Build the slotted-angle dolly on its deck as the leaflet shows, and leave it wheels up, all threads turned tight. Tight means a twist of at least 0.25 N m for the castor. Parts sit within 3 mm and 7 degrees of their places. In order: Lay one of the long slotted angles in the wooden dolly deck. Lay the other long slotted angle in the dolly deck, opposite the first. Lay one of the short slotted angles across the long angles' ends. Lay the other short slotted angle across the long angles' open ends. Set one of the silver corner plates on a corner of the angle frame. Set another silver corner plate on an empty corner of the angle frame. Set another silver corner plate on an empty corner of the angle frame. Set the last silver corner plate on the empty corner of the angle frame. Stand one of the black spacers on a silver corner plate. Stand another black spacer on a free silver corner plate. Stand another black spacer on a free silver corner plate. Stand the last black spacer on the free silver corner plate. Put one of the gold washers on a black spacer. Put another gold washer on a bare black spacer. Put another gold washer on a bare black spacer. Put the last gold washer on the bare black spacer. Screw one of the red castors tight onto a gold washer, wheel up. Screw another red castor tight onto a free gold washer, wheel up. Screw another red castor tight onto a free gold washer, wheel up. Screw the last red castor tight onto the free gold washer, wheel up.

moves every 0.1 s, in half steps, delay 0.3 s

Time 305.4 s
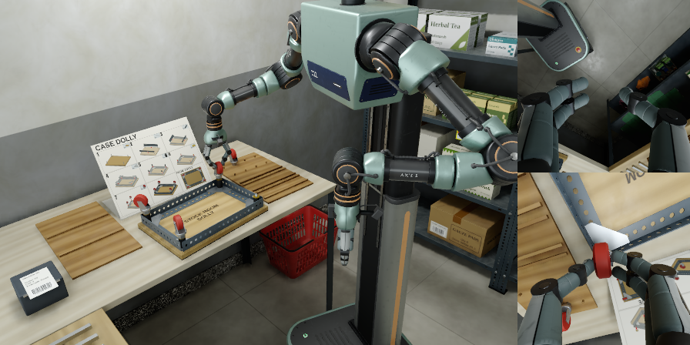C527 R449687643499600499402499481022t500479645i512519646m488519646e522611669 L543668468500600500479500402039t500529645i512473646m488473646e621604454

R483500515500610500500t500488499
R488500521500610500500t500493500
R490498524500610500500t500498500
R497500529500612500500t500502501
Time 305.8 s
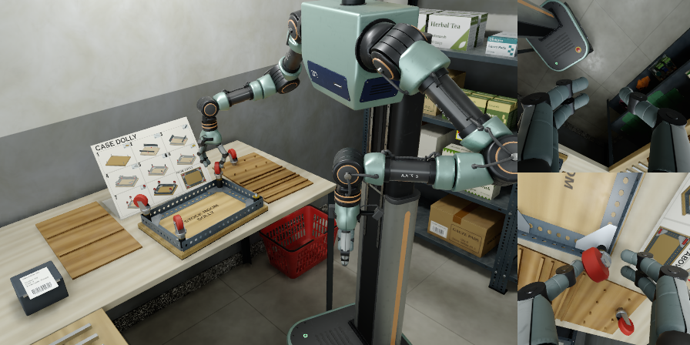C527 R445687643499600500413500550050t500463645i512531646m488531646e520612666 L543669468500600500479500402039t500529645i512473646m488473646e621604454

R505500528500612500500t500505501
R513502526500608500500t500507501
R517502525500606500500t500508501
R520502531500584500500t500509500
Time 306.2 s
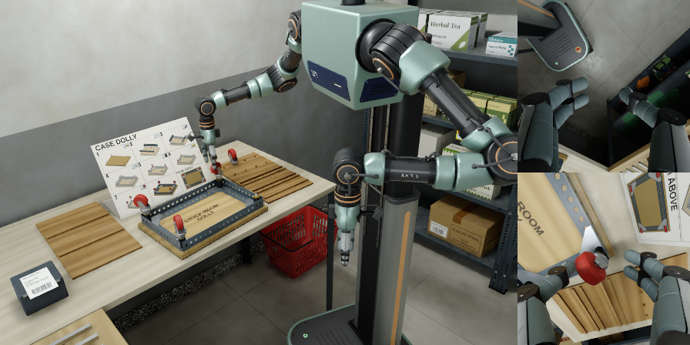C527 R443687647500600500476500597060t500456644i512533646m488533646e518611667 L543669468500600500479500402039t500529645i512473646m488473646e621604454

R523502538500558500500t500510500
R535502544502518498500t500510500
R545502545502486498500t500511500
R553500525500462500500
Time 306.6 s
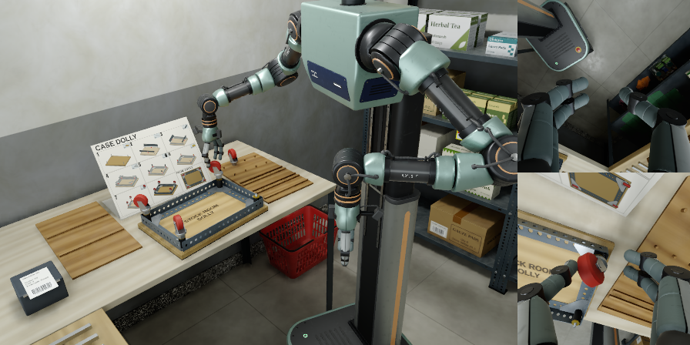C527 R445688652499600499547501588058t500458646i512533646m488533646e519606672 L543669467500600500479500402039t500529645i512473646m488473646e621604454

R557498500500448500500
R541498466500442500500
R514498445500442500500t500499499
R478500437500444500500t500497500
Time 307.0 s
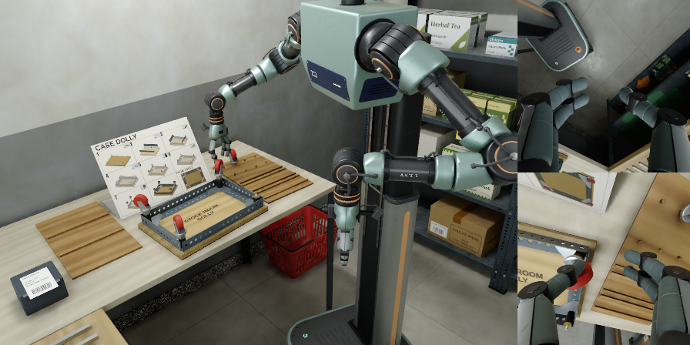C527 R453688661499600500545500589049t500467646i512533646m488533646e522595680 L543668468500600500479500402039t500529645i512473646m488473646e621604453

R447498443500444500500t500495500
R423498467500444500500t500493500
R416498495500444500500t500493500
R428500530502444500500
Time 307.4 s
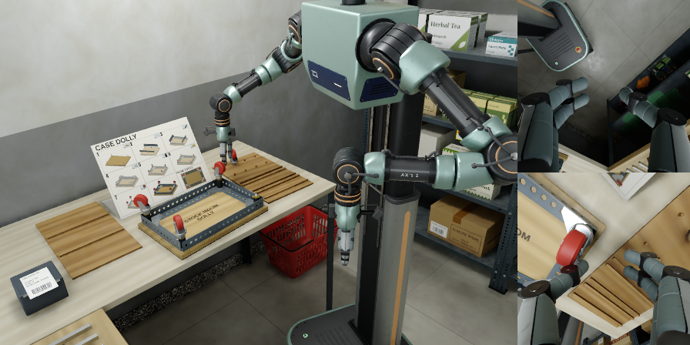C527 R456688652499600500505500600044t500472645i512533646m488533646e525599678 L543668468500600500479500402039t500529645i512473646m488473646e621604454

R453500553502444500500t500498500
R491500561500444502500
R523498549500446502500t500502500
R553500521502444500500t500503501
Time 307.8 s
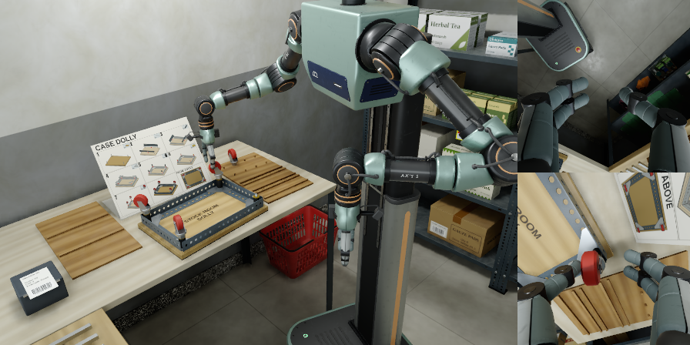C527 R441688650500600499465501594054t500462645i512533646m488533646e516611666 L543669468500600500479500402039t500529645i512473646m488473646e621604454

R561500487500442500500
R550500450500442500500t500500501
R523498425500444500500
R489498417500446500500
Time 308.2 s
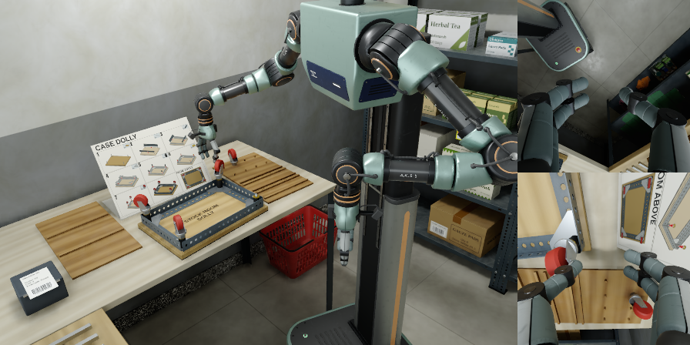C527 R444688659500600500427500569050t500466645i512533646m488533646e519604674 L543668468500600500479500402039t500529645i512473646m488473646e621604453

R460498424500446500500t500497500
R438498450500446500500
R429498480500444500500
R444498516500444502500
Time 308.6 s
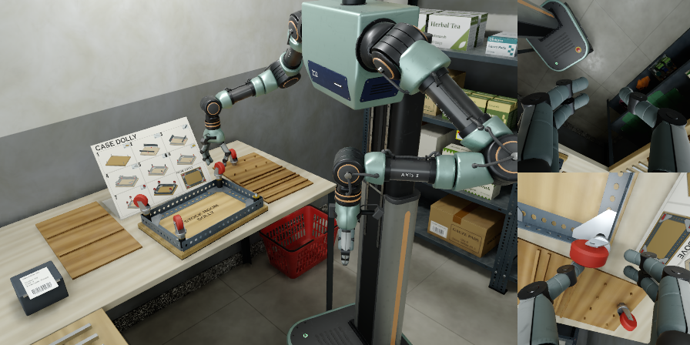C527 R448688646500600500407500538050t500466646i512533646m488533646e521610669 L543668468500600500479500402039t500529645i512473646m488473646e621604454

R467498541500444502500t500503499
R507500552500444500500
R541500545500444500500t500502500
R567500520500444502500
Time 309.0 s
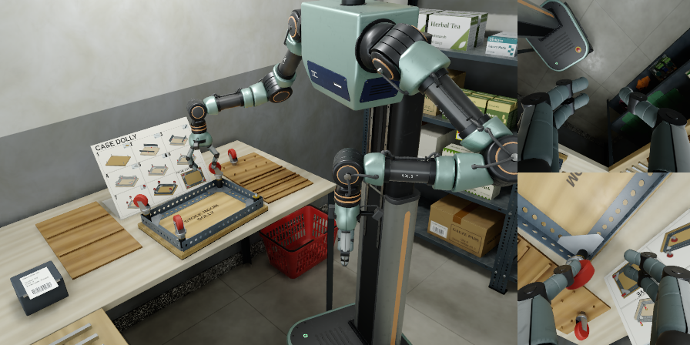C527 R435688641500600500400500499054t500462646i512533646m488533646e512617657 L543669467500600500479500402039t500529645i512473646m488473646e621604454

R579500487500444500500
R570500450500442500500
R545498427500444500500t500497500
R513498418500444500500t500498500
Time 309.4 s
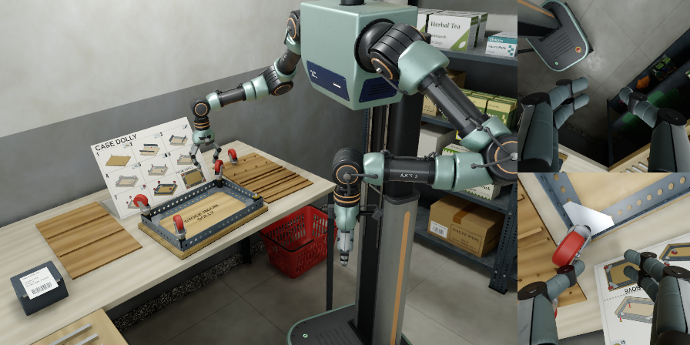C527 R440688649499600500409499460048t500468645i512533646m488533646e516612665 L543668468500600500479500402039t500529645i512473646m488473646e621604453

R481498428500446500500t500499500
R457498455500446500500
R447500489500446500500t500502500
R458500528500444500500t500503500
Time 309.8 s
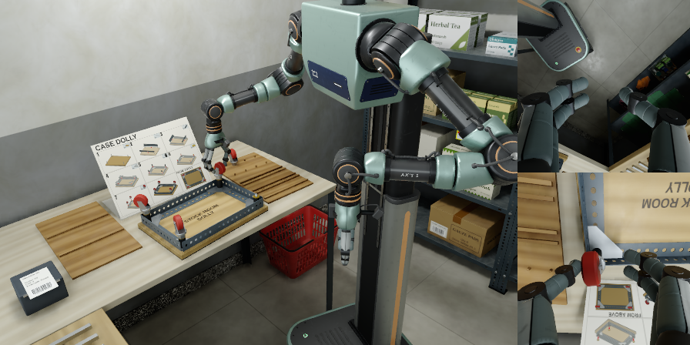C527 R450689637499600500433500426053t500463646i512533646m488533646e523615664 L543668468500600500479500402039t500529645i512473646m488473646e621604454

R482500554500444500500
R519500568500444500500
R550500564500444500500
R570500540500450500500t500497500
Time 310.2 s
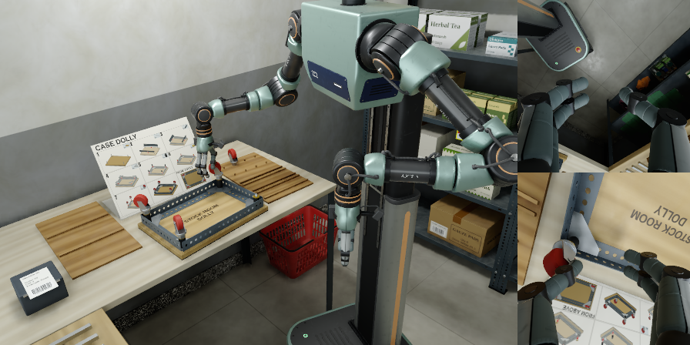C527 R441689632500600500468500405051t500465645i512533646m488533646e517620655 L543669467500600500479500402039t500529645i512473646m488473646e621604454

R574500513500454500500
R562498495500464500500t500497500
R539498489500474500500
R506496501
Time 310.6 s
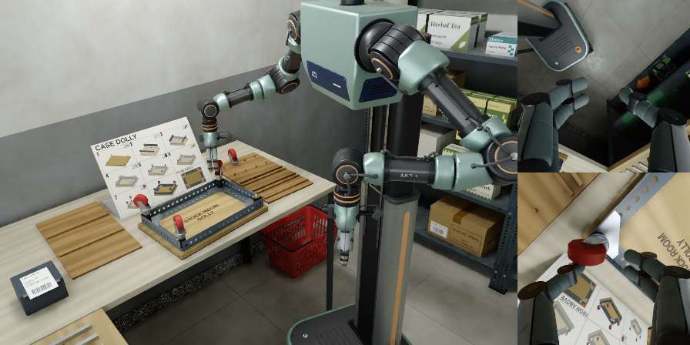C527 R448689644500600500507500400049t500467645i512533646m488533646e522611668 L543668468500600500479500402039t500529645i512473646m488473646e621604453

R479494516
R473494519500500500500t500501500
R482496513t500501500
hold
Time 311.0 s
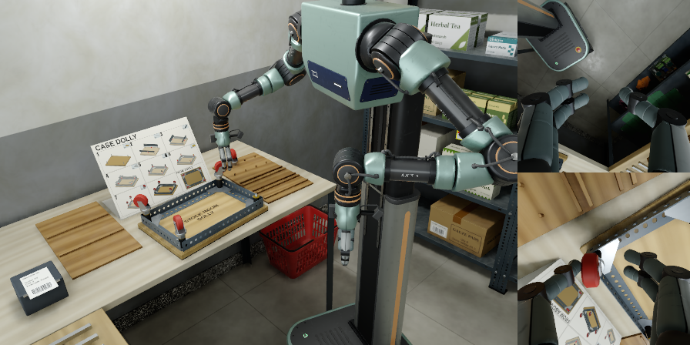C527 R456689643500600500527500404053t500463645i512533646m488533646e526606673 L543668468500600500479500402039t500529645i512473646m488473646e621604454

Rt500501500
R502498500
hold
Rt500504500i500496500m500496500
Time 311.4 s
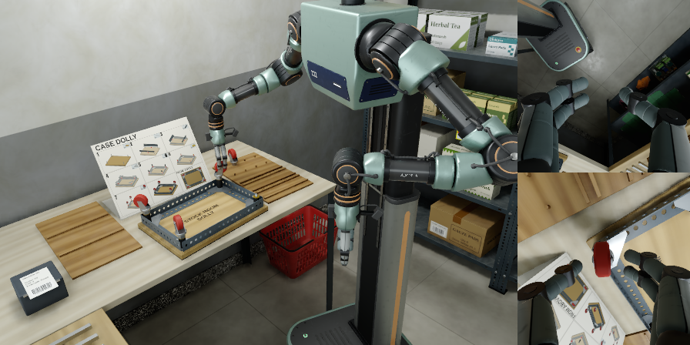C527 R452688646500600500527500404052t500464645i512533646m488533646e524606673 L543668468500600500479500402039t500529645i512473646m488473646e621604454

R503500504t500512500i500489500m500489500
R505500503500502500500t500512500i500489500m500488500
Rt500512500i500489500m500488500
R502498500500502500500t500512500i500489500m500489500
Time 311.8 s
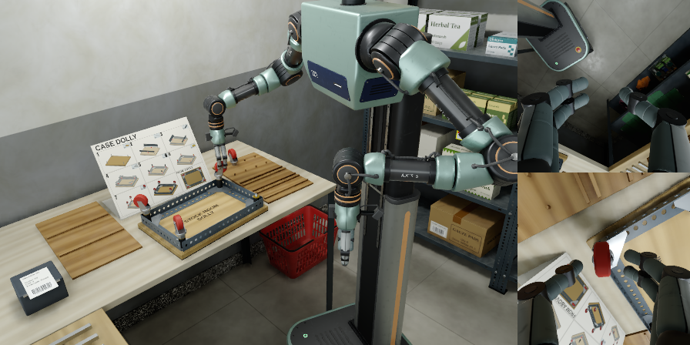C527 R452688646500600500527500404051t500465645i512533646m488533646e524606673 L543668468500600500479500402039t500529645i512473646m488473646e621604454

R502498500500504500500t500512500i500489500m500489500
Rt500503499i500499500m500498500
R502498500500502500500t500509496i500494498m500493498
R502500500500502500500t500517491i500489495m500487494
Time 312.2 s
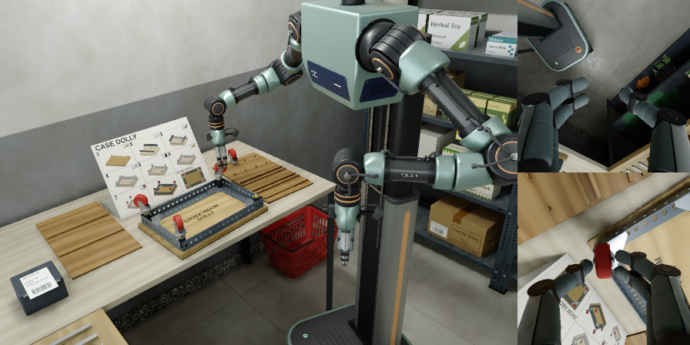C527 R452688647500600500526500403024t500479646i512520646m488520646e524606673 L543668468500600500479500402039t500529645i512473646m488473646e621604454

Rt500522489i500484493m500483492
R502498500500502500500m500483493
R502496500500504500500t500521490i500485494m500483493
R502496500500506500500
